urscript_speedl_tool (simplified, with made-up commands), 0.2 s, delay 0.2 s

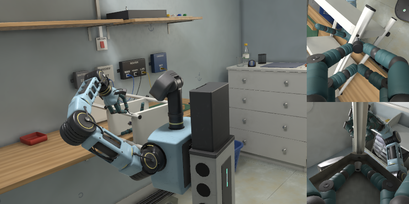R -121 401 1358, -20 -71 -67, -58 64 -50, 112, tips 18 -92 115, 19 92 115, -19 12 132, -19 -12 132. L -172 332 1299, 37 76 53, -21 62 -75, 12, tips 19 14 130, 19 -14 130, -19 -6 127, -19 5 127. Base. Camera 1346, -2 23 97, 100 8 0

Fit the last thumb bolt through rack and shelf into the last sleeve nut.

right: speedl(in_tool([0.001, -0.001, 0.003, 0.00, 0.00, 0.00]), a=5)
right: rq_move(0)
right: set_thumb([0.000, 0.000, 0.000])
right: set_index([0.000, 0.000, 0.000])
right: set_middle([0.000, 0.000, 0.000])
right: set_ring([0.000, 0.000, 0.000])
left: speedl(in_tool([0.000, 0.000, 0.000, 0.00, 0.00, 0.00]), a=5)
left: rq_move(254)
left: set_thumb([0.000, 0.000, 0.000])
left: set_index([0.000, 0.000, 0.000])
left: set_middle([0.000, 0.000, 0.000])
left: set_ring([0.000, 0.000, 0.000])
set_base([0.000, 0.000, 0.00])
